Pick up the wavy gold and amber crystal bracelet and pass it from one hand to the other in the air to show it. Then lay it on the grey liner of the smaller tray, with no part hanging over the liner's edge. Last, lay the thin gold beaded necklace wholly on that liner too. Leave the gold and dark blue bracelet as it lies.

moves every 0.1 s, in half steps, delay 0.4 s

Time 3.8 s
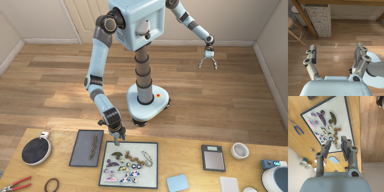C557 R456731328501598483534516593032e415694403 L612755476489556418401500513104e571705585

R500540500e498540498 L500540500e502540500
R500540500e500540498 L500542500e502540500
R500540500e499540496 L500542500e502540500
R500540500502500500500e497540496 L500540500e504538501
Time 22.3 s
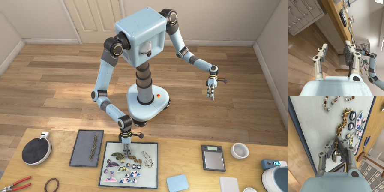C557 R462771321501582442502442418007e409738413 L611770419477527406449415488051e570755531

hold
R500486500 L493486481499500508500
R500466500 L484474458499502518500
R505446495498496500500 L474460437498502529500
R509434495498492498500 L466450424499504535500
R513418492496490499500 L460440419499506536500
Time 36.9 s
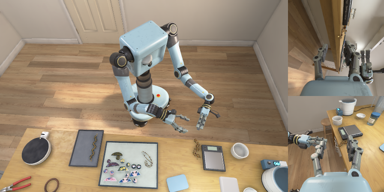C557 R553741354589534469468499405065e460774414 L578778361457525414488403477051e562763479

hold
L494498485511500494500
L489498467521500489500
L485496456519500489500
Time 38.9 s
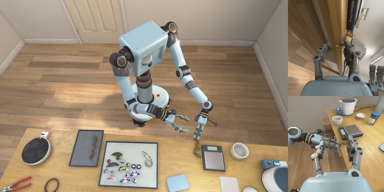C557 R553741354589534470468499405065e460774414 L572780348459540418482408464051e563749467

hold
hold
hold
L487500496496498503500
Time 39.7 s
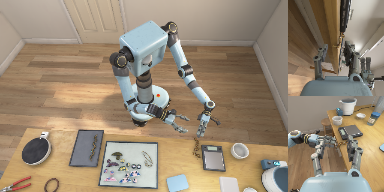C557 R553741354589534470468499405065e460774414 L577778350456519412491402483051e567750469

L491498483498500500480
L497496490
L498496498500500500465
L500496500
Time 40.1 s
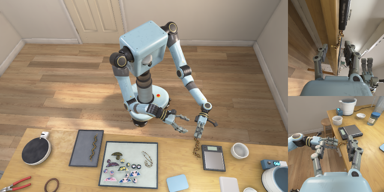C557 R553741354589534470468499405065e460774414 L572778346457516411493401486051e565750468

L500496500500500500474
L500496500
hold
hold
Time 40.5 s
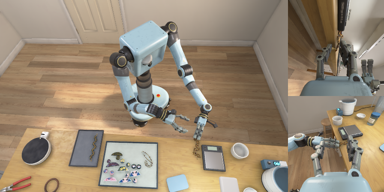C557 R553741354589534470468499405065e460774414 L571777345457515411493401486019e566745466

hold
hold
hold
hold
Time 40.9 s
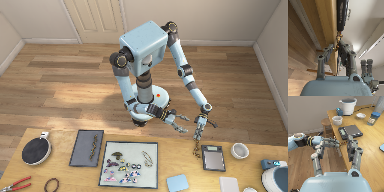C557 R553741354589534470468499405065e460774414 L571776344457515411493401486016e566745466

L500498502500500500521
hold
L500498500
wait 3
L498502502502498500500
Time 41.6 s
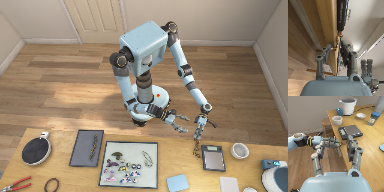C557 R553741354589534470468499405065e460774414 L571776345457515411493401486036e565746466

L498510502504496497500
L504512501504496497500
L514506500504494499500
L520500499504494499500
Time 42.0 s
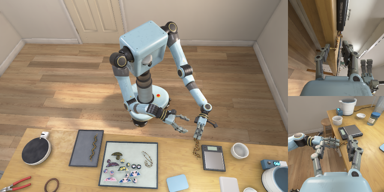C557 R553741354589534470468499405065e460774414 L571776344457516411493401486038e566745466

L520496499
L518490499500498500500
L510486501498498500500
L498486502498500500500
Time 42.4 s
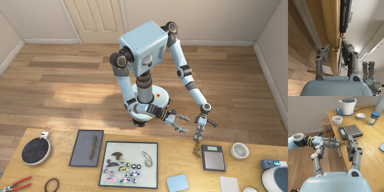C557 R553741354589534470468499405065e460774414 L573778344461519410493402483038e565747467

L486492502498502500500
L480498501496504501500
L480498501496506503500
L484498500496504501500
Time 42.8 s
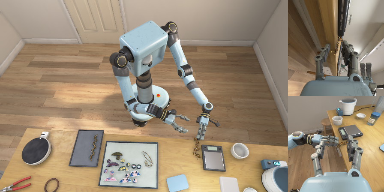C557 R553741354589534470468499405065e460774414 L576776344462519409493402483038e566746467

L488498502498504500500
L490500501
hold
L498500500500500500463
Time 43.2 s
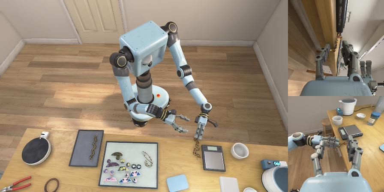C557 R553741354589534470468499405065e460774414 L572776344459516410493401485038e565747467

hold
hold
hold
hold
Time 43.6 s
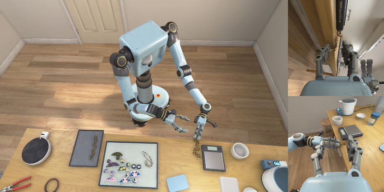C557 R553741354589534470468499405065e460774414 L571776345458516411493401486038e564747466

hold
hold
hold
hold
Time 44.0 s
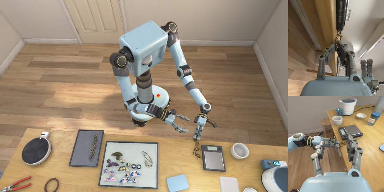C557 R553741354589534470468499405065e460774414 L571776344458516411493401486008e564747466

hold
hold
hold
hold
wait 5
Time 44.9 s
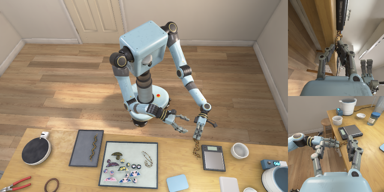C557 R553741354589534470468499405065e460774414 L571776344458516411493401486007e564747466

L501498506
L503498508
L505500509
L505500509500500500523
hold
L500500502
L500506500
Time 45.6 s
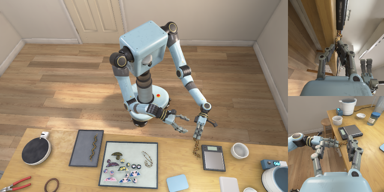C557 R553741354589534470468499405065e460774414 L571776345458516411493401486007e564749467

L502510500
L499506496
L497502492
L495498493
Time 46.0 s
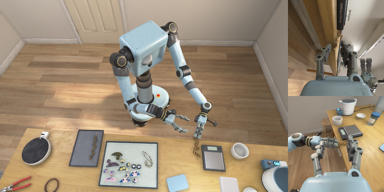C557 R553741354589534470468499405065e460774414 L572776346458516411493401486030e564750468

L495496495500500500470
L495496497
L498494500
L498492502
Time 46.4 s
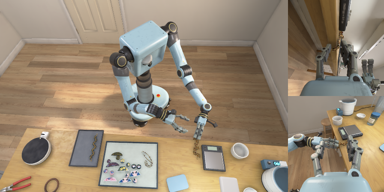C557 R553741354589534470468499405065e460774414 L572778345458516411493401486030e565747467

L498494502
hold
L500494500
hold
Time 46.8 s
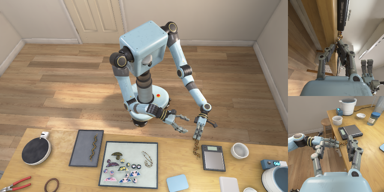C557 R553741354589534470468499405065e460774414 L571777345458516411493401486008e565747466

L500498500
hold
hold
hold
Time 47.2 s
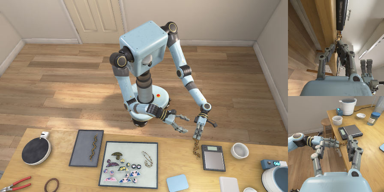C557 R553741354589534470468499405065e460774414 L571776345458516411493401486007e564748467

L500496500
L500484502
L502468500
L502458498
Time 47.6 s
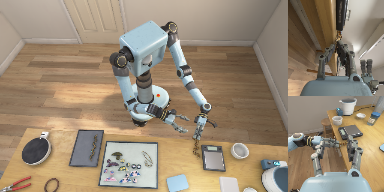C557 R553741354589534470468499405065e460774414 L571776345458516411493401486007e564747467

L504454497500502500500
L507444495
L509434493500502500500
L507428491502504500500
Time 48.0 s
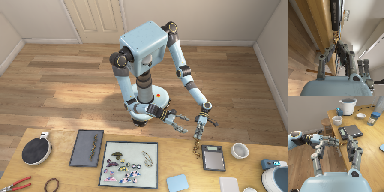C557 R553741354589534470468499405065e460774414 L571771344458516411493401486007e563749467

R500502498 L509426491504504497500
R506516489 L509426493504502497500
R515532480 L507428495504500497500
R520542475 L505430495504500497500
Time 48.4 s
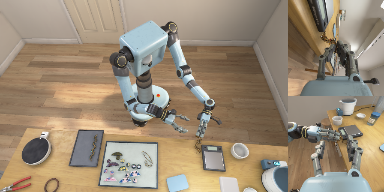C557 R553741354589534470468499405065e460774414 L573759343457517411493401485007e564747466

R520544473 L505432495504500497500
R522544472 L504438497504500497500
R522544472 L502446498504500499500
R519540475 L502458498
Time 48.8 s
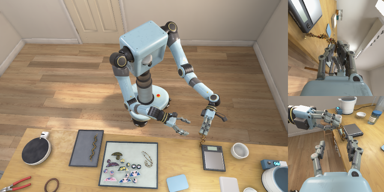C557 R555746351589534470468499405065e461774414 L575744341456520413491402482007e566741463

R513532480 L502470498502500500500
R506516489
R502504498 L500494502
hold
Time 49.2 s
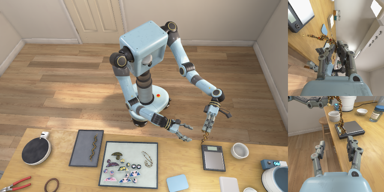C557 R560755345589534470468499405065e463774415 L576731340456523413490403479007e567735461

hold
hold
hold
hold
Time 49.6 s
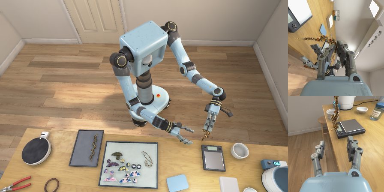C557 R562759342589534470468499405065e465774415 L576729340456524413489403479007e568732460

R498496502
hold
hold
hold
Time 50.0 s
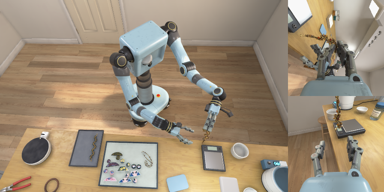C557 R562759342589534470468499405065e465774415 L576729340456524413489403479007e568732460

hold
hold
hold
hold
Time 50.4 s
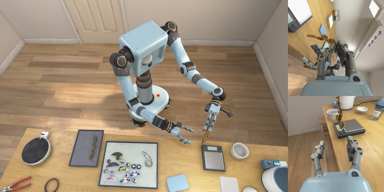C557 R562758343589534470468499405065e464774415 L576729340456524413489403479007e568732460

hold
hold
hold
hold
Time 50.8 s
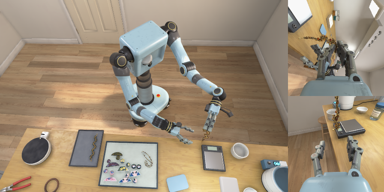C557 R562758343589534470468499405065e464774415 L576729340456524413489403479007e568732460

hold
hold
hold
hold
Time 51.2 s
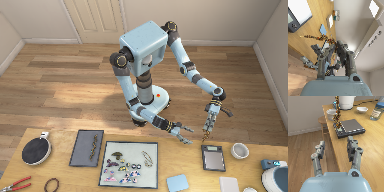C557 R562758343589534470468499405065e464774415 L576729340456524413489403479007e568732460

hold
R507494491502486502500
R513490478502472502500
R515486467500464502500
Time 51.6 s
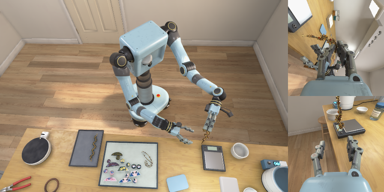C557 R562758343589534470468499405065e464774415 L576729340456524413489403479007e568732460

R517484467500460502500
R522482470500460502500
R527486478500464502500
R533490491500474502500
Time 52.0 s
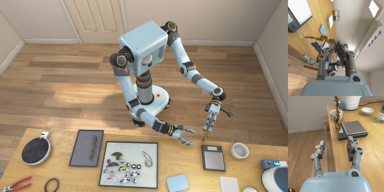C557 R564757340592535482481500402065e465770409 L576729340456524413489403478007e568732460

R539494504500482502500
R538498509500488502500
R529498506498492502464
R517498504
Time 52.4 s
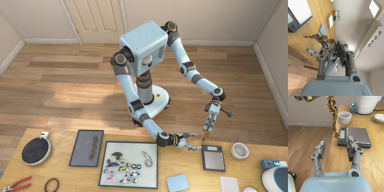C557 R569755334593536509509500400065e473754395 L576729340456524413489403478007e568732460

hold
hold
R498498500500500500500
hold
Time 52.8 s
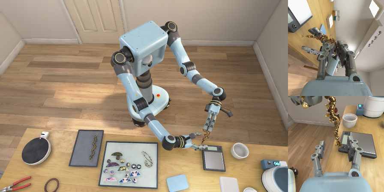C557 R577754335591537517518499402062e481744392 L576729340456524413489403478007e568732460

R498498500500500500470
hold
R500500502
hold
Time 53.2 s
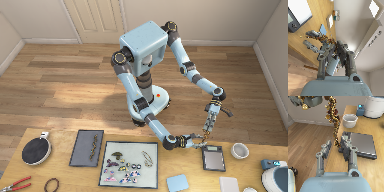C557 R577754335591537517518499402029e482743392 L576729340456524413489403479007e568732460

hold
hold
hold
hold
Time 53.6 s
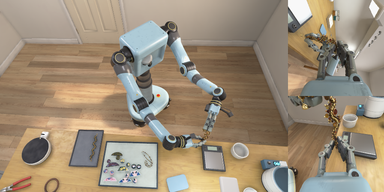C557 R577754335591537517518499402008e482743392 L576729340456524413489403479007e568732460

hold
hold
hold
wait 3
R480488499
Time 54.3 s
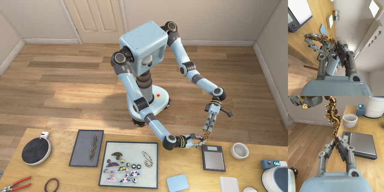C557 R577754335591537517518499402007e482743392 L576729340456524413489403479007e568732460

R459476498
R447466498
R447460500
R452454501
R458450500 L500500500500500500529
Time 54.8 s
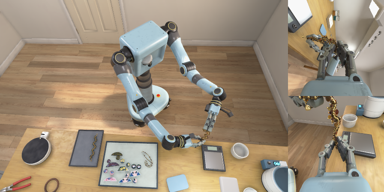C557 R574753335591538516518499402007e481744392 L576729340456524413489403479007e568732460

R465454499
R476462500
R486478500
hold
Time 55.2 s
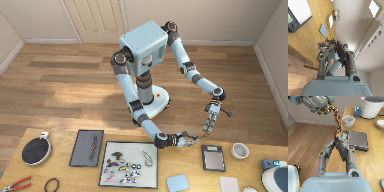C557 R563745335591537516518499402007e473748391 L576729340456524413489403479008e568732460

hold
L501498504
L507496521
R496498499498500500500 L518494542
